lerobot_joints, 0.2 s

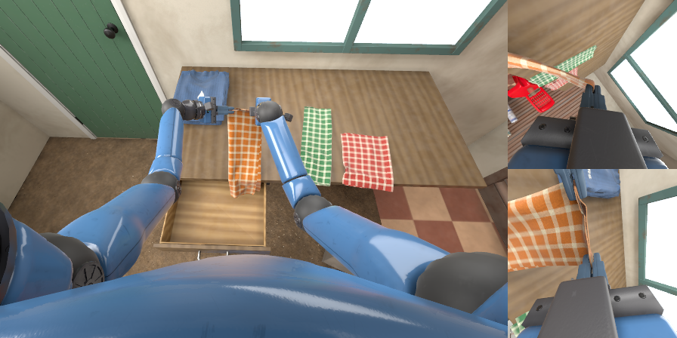R joints -22 27 76 -8 -58 -71, 717 9 1047, 70 15 -70, 71 0 71, 7. L joints 9 33 55 63 -71 46, 718 125 1043, 44 -78 -44, 71 0 71, 3. Torso joints 807. Base. Camera 95 3 1714, 47 2 -88, 4 -100 0
{"right_j1.pos": -21.8, "right_j2.pos": 27.4, "right_j3.pos": 76.0, "right_j4.pos": -8.2, "right_j5.pos": -58.4, "right_j6.pos": -70.5, "right_grip.pos": 8, "left_j1.pos": 8.8, "left_j2.pos": 33.1, "left_j3.pos": 55.4, "left_j4.pos": 62.8, "left_j5.pos": -70.8, "left_j6.pos": 46.0, "left_grip.pos": 3, "t1.pos": 807.1, "forward.pos": 0.0, "left.pos": 0.0, "turn_left.pos": 0.0}

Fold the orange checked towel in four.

{"right_j1.pos": -21.2, "right_j2.pos": 29.3, "right_j3.pos": 71.8, "right_j4.pos": -8.0, "right_j5.pos": -56.1, "right_j6.pos": -70.8, "right_grip.pos": 8, "left_j1.pos": 8.6, "left_j2.pos": 36.4, "left_j3.pos": 48.6, "left_j4.pos": 63.8, "left_j5.pos": -69.0, "left_j6.pos": 43.0, "left_grip.pos": 5, "t1.pos": 807.1, "forward.pos": -0.1, "left.pos": 0.0, "turn_left.pos": 0.0}
